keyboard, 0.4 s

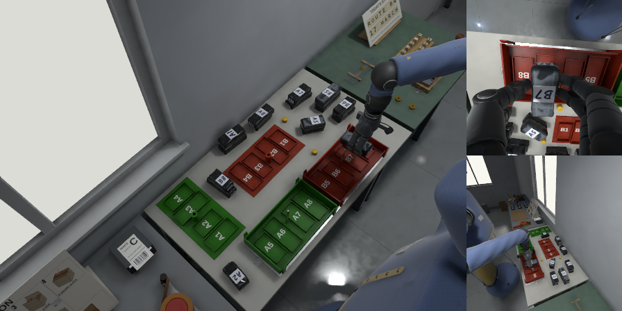R 421 1266 842, 0 100 -1, -68 -1 -73, 47, tips 0 -35 176, 15 34 178, -15 35 178. Base. Camera 1402, -5 84 54, 100 6 0

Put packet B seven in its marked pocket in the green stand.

> d1 f60 w1 x15
